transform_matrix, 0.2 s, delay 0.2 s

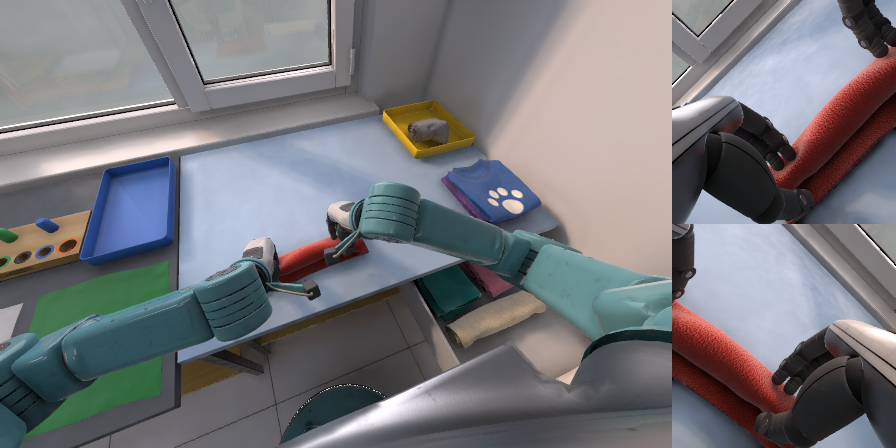R 455 -128 756, -5 5 -100, 100 6 -4, 31, tips 15 24 124, 21 70 126, 4 70 125. L 442 22 740, 5 -5 -100, -100 4 -5, 32, tips 15 -23 124, 21 -70 125, 4 -70 125. Base. Head -20 54. Camera 202 -25 1205, 55 -20 -81, -34 -94 0
right matrix: -0.054 0.997 -0.047 0.455 0.997 0.056 0.051 -0.128 0.053 -0.044 -0.998 0.756; gripper: 0.031; thumb: 0.015 0.024 0.124; index: 0.021 0.070 0.126; middle: 0.004 0.070 0.125
left matrix: -0.044 -0.998 0.052 0.442 -0.998 0.041 -0.053 0.022 0.051 -0.054 -0.997 0.740; gripper: 0.032; thumb: 0.015 -0.023 0.124; index: 0.021 -0.070 0.125; middle: 0.004 -0.070 0.125
base: 0.000 0.000 0.000
head: -0.351 0.951

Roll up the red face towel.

right matrix: -0.044 0.971 -0.236 0.480 0.998 0.055 0.042 -0.128 0.054 -0.233 -0.971 0.760; gripper: 0.032; index: 0.021 0.071 0.125; middle: 0.004 0.071 0.126
left matrix: -0.044 -0.998 0.050 0.442 -0.998 0.041 -0.053 0.022 0.051 -0.052 -0.997 0.739; thumb: 0.015 -0.022 0.124; middle: 0.004 -0.070 0.126
